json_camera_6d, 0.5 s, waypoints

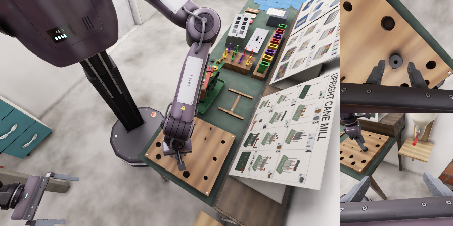R -321 274 517, 87 29 41, -5 86 -50, 110. L 36 183 721, 8 51 86, -99 12 2, 46. Base. Camera 766, -9 -51 -86
{"right": {"position": [-0.321, 0.274, 0.517], "rotation": [0.496, -0.416, -0.762, -0.050, 0.863, -0.503], "gripper": 0.110}, "left": {"position": [0.036, 0.183, 0.721], "rotation": [0.095, 0.851, -0.517, -0.992, 0.124, 0.023], "gripper": 0.046}, "base": [0.000, 0.000, 0.000]}

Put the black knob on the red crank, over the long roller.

{"right": {"position": [-0.321, 0.274, 0.517], "rotation": [0.497, -0.416, -0.762, -0.050, 0.862, -0.504], "gripper": 0.110}, "left": {"position": [0.040, 0.198, 0.752], "rotation": [0.086, 0.853, -0.516, -0.992, 0.122, 0.035], "gripper": 0.046}, "base": [0.000, 0.000, 0.000]}
